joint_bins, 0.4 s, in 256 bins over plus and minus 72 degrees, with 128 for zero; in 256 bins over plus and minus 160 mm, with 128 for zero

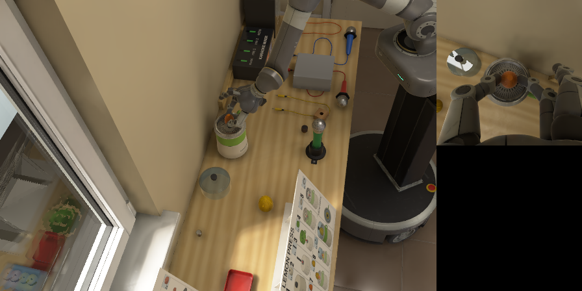R joints 23 51 14 109 40 -24 59, 714 -154 203, 58 -21 -79, -30 -95 3, 31, tips 0 -28 175, 30 95 176, 0 26 178, -30 95 176. Torso joints 928. Base. Camera 998 915 1595, -11 -56 -82, -93 34 -11

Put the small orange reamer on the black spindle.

125 130 126 126 132 126 129 27 128 128 128 128 128 128 128 128 128 128 128 128 128 128 128 128
